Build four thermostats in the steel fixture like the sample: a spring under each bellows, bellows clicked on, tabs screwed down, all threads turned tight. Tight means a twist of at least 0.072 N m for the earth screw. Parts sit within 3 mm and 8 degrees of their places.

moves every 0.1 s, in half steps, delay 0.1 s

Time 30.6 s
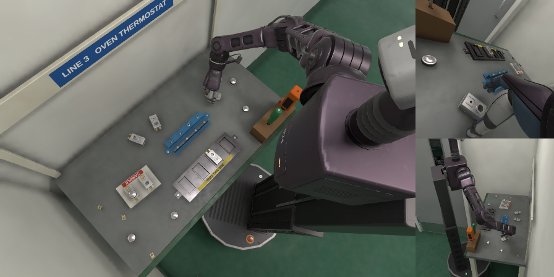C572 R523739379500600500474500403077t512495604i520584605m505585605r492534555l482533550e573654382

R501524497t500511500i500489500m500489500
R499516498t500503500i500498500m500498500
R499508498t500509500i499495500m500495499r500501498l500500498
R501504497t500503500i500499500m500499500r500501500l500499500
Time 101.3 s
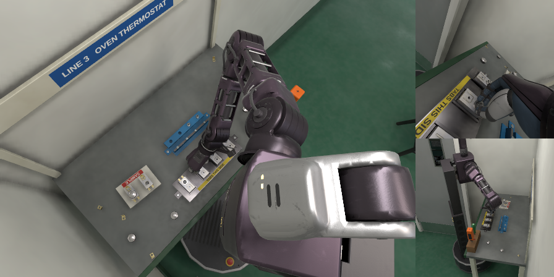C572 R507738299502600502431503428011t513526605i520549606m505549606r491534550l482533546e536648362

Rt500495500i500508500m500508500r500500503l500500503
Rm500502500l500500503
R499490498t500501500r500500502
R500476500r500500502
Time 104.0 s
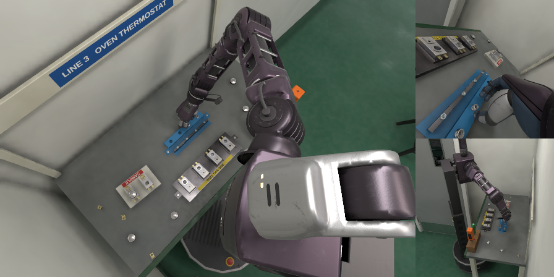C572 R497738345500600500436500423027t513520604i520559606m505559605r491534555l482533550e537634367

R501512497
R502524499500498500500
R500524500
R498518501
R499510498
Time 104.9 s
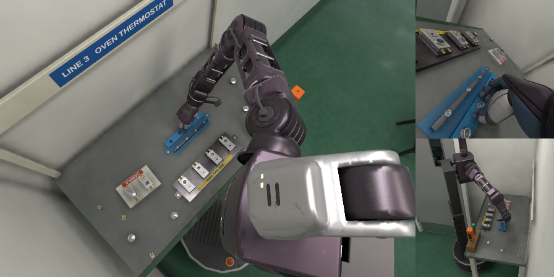C572 R497744345500600500437500422027t513520604i520559606m505559605r491534555l482533550e535639366

Rt500504500i500494500m500495500
hold
Rt500504500i500494500m500495500
Rt500504500i500493500m500495500
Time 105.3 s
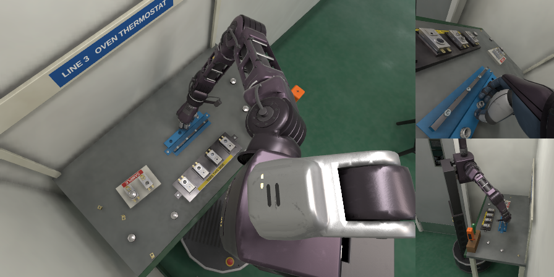C572 R497744345500600500437500422019t513523604i520554606m505555605r491534555l482533550e535639366

Ri500494500m500495500
Rt500503500i500493499m500495500
Rt500504500i499493499m500495500
Rt500504500i499494500m500495500
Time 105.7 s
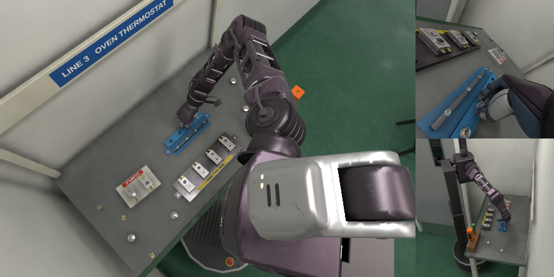C572 R497744345500600500437500422011t513526604i520549606m505550605r491534555l482533550e535639366

Rt500504500i500497500m500495500
Rt500503499i499499499m500499499
R502498499t500506498i499498498m500498498r500500498l500500498
R502484499
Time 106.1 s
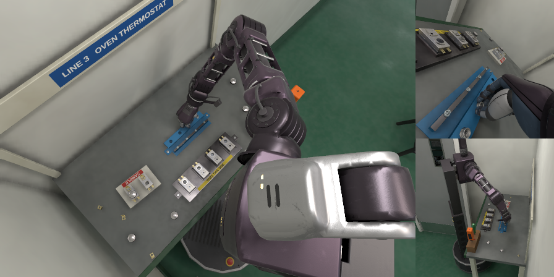C572 R497744345500600500437500422006t513527605i520546606m505547606r491534555l482533550e535639366

R502470495r500500498
R509460482r500500498l500500498
R522458467r500500498
R539460446
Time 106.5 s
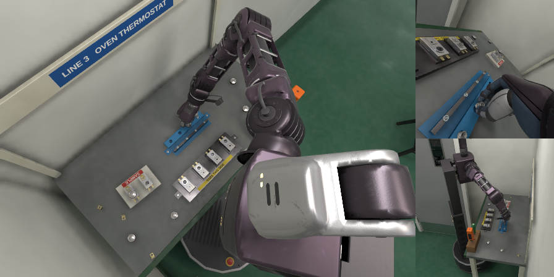C572 R498739344500600500437500422006t512528604i520546605m505547605r491534553l482533548e537635367

R549468430t501504499r500501498l501501498
R553476424
R552482427
R549486430
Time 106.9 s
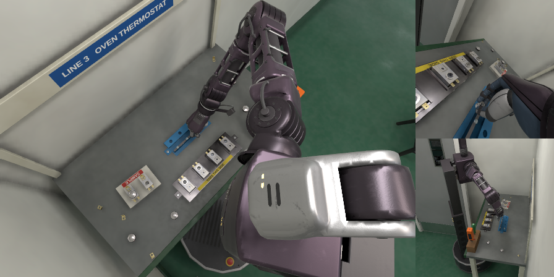C572 R508732330500600500437500422006t513528604i520546605m505547605r492535550l482534545e545630368

R546492434
R543498437
R539504446
R529510458
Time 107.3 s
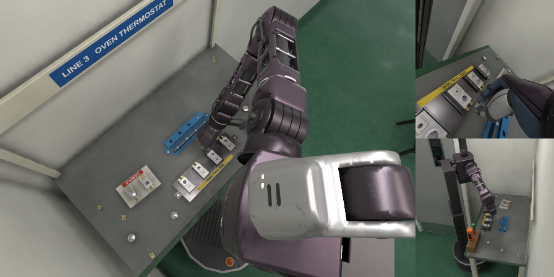C572 R517731317500600500437500422006t513528604i520546605m505547605r492535550l482534545e553633367

R517516470
R508518485
R502514495
R499510498500502500500
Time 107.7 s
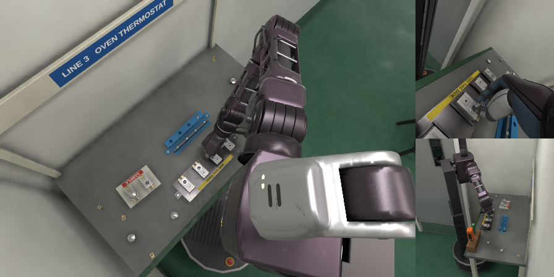C572 R521734312500600500437500422006t513528604i520546605m505547605r492535550l482534545e557637365

hold
hold
hold
R499502498
hold
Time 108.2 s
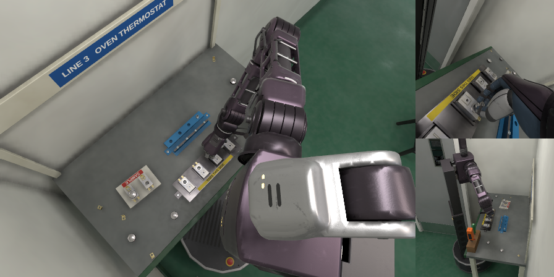C572 R521735312500600500437500423006t513528604i520546605m505547605r492535550l482534545e557639364

hold
hold
R496504497505500496500
R495510498509500491500e465502506
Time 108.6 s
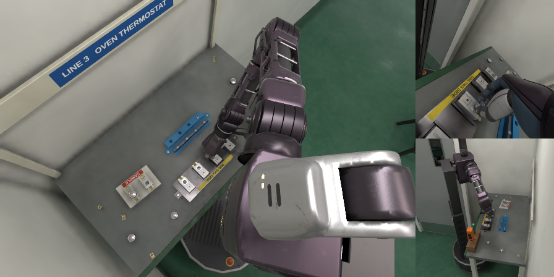C572 R521735312500600500437500423006t513528604i520546605m505547605r492535550l482534545e557639364

R496512500509500491500e469504504
R498512501
R502512499
R501508497
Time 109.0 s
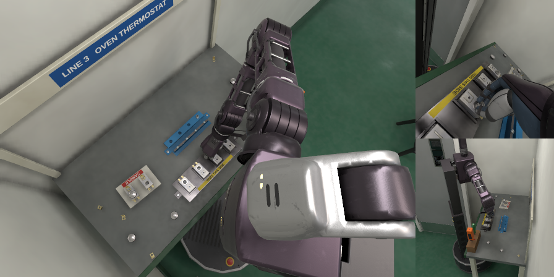C572 R521738312505600505437507423006t513528604i520546605m505547605r492535550l482534545e553640365

R499504498
hold
hold
hold
hold
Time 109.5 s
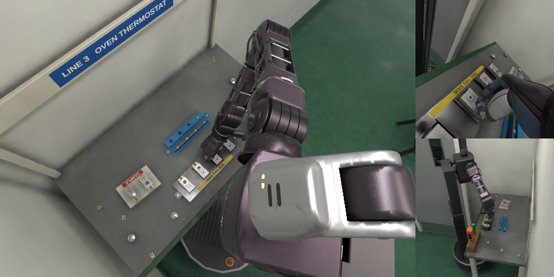C572 R521738312504600505437507423006t513528604i520546605m505547605r492535550l482534545e552641364

hold
hold
R497500499
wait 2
R499500498
hold
Rt500502499i500499499m500499499
Rt500501500i500501500m500499500
Rt500498500i500502500m500502500
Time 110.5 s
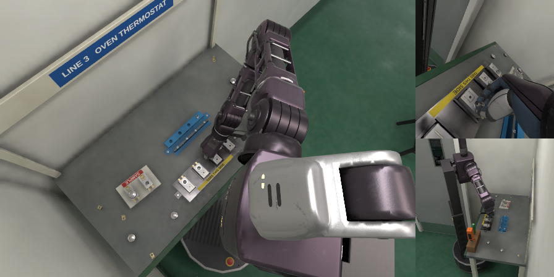C572 R521738312504600505437507423006t513528604i520546605m505547605r492535550l482534545e552641364

Rt500496500i500504500m500504500
Rt500490500i501512500m500512500r500500501l500500501
Rt500492500i500513500r500499503l500499503
Rt500496500i500509500r500498503
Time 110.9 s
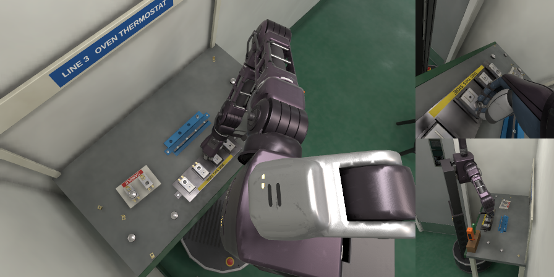C572 R521738312505600505437507423015t513524604i520550605m506552605r492535550l482534545e552641364

Rm500502500r500498503l500499503
Rt500501500r500500502
Ri500499500r500500502
R499492498l500500501
R498476501r500500501
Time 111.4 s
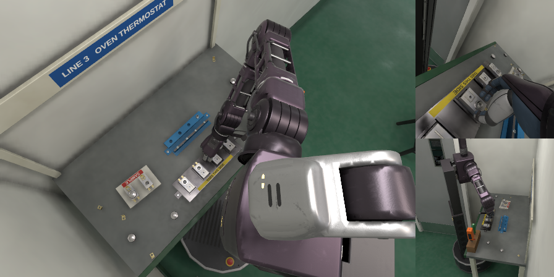C572 R521738312505600505437507423027t513520604i520559605m506559605r492533554l482533549e552641364

R493466514500498500500
R486466535498494501500
R479474550498492501500
R478488552498494501500
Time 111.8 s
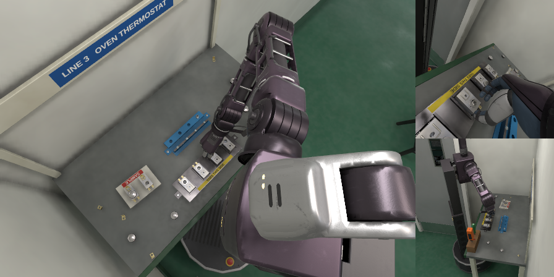C572 R520734314504600505437506422026t513520604i520558605m506559605r492533555l482533550e552635366

R479496550498494501500
R479498550499494503500
R472500566497492504500
R465504590497490504500e462482505
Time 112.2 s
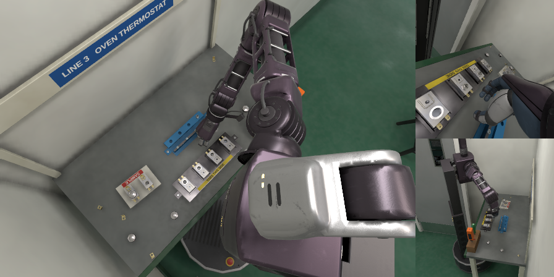C572 R515731327503600503442504419026t513520604i520558605m506559605r492533555l482533550e547628368

R459510606496488502500e474496501
R467516598497486499500e483516497
R474520576498490501500e482528495
R482522551501494502500e484528494
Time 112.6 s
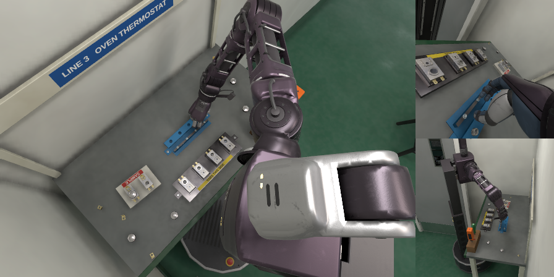C572 R509733343501600501447501415026t513520604i520558605m506559605r492533555l482533550e541627369

R489520527501496502500e487526495
R493516512e491520495
R495512504500500500500e496516495
R500508500
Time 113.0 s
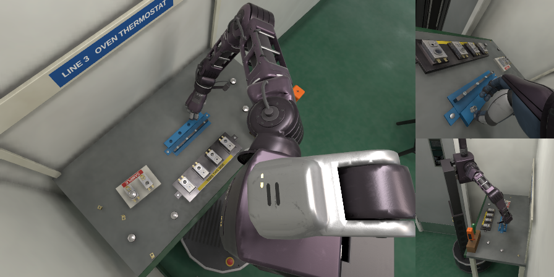C572 R506737354500600500451500413026t513520604i520558605m506559605r492533555l482533550e538632368

hold
hold
R499500498
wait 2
R499502498
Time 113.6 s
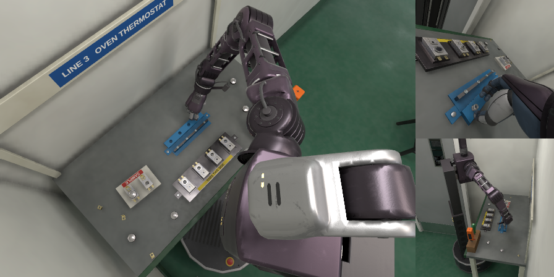C572 R506738354500600500451500413026t513520604i520558605m506559605r492533555l482533550e538634367

R499512498
R499522498
R499522498
R499518498
